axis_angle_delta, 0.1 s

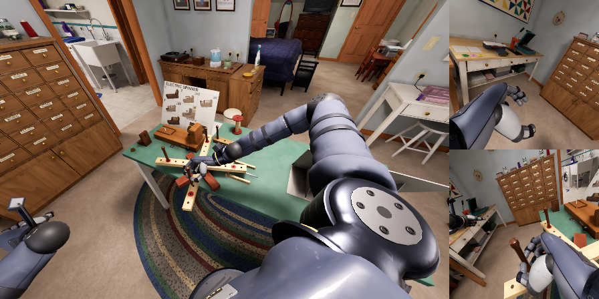R 478 -130 146, -22 79 -57, 97 26 -1, 2, tips 18 34 106, 19 56 108, 7 45 65, -10 42 57, -21 41 52. L 617 339 158, 82 0 -57, 0 -100 0, 49, tips 15 -15 124, 24 -78 126, 6 -78 125, -10 -40 66, -21 -39 59. Base. Head -36 45. Camera 116 -48 661, 57 -41 -71, -59 -81 0

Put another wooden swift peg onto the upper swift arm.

right position: -1.5 1.7 -1.1; rotation: 0.00 0.00 1.00 6.0; gripper: 0.0; thumb: 0.0 0.2 -0.1; index: 0.1 -0.5 -0.2; middle: 0.0 0.0 0.0; ring: 0.1 -0.1 0.0; little: 0.0 0.0 0.0
left position: 0.0 0.0 0.1; gripper: 4.8; thumb: 0.0 0.0 0.0; index: 0.0 0.0 0.0; middle: 0.0 0.0 0.0; ring: 0.0 0.0 0.0; little: 0.1 0.0 0.0
base: 0.0 0.0 0.0
head: 0.1 0.0
